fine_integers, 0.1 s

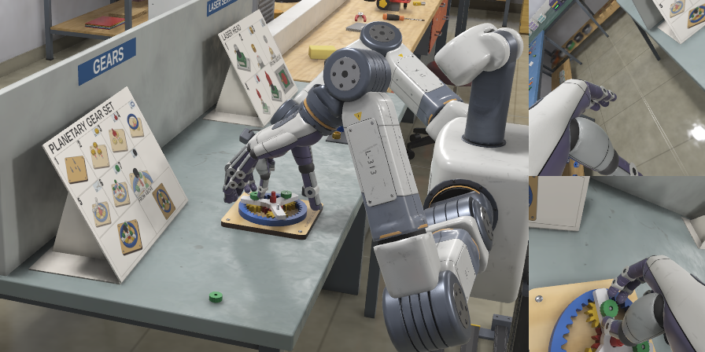R 532 -201 60, 0 -1 -100, 75 -66 0, 25, tips 14 27 124, 24 67 125, 6 67 125, -10 41 62, -22 39 56. L 322 458 339, 0 0 -100, -100 0 0, 96, tips 15 12 123, 21 -106 124, 4 -106 125, -13 -107 122, -28 -104 102. Camera 42 1581 828, 24 -90 -37, -96 -27 5
53219,-20143,6030,28560,12974,-63,2538,1448,2651,12430,2385,6718,12547,642,6658,12514,-995,4056,6233,-2179,3923,5584,32156,45786,33866,22213,-22190,22,9600,1506,1201,12308,2108,-10566,12423,400,-10619,12530,-1252,-10691,12154,-2812,-10437,10222

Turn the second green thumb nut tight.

53188,-20204,5944,24518,19722,-3,2559,1461,2725,12421,2336,6694,12547,642,6640,12507,-990,4030,6358,-2072,3917,5755,32180,45752,33885,22215,-22193,8,9600,1506,1201,12308,2108,-10565,12424,400,-10619,12530,-1252,-10691,12154,-2812,-10437,10222
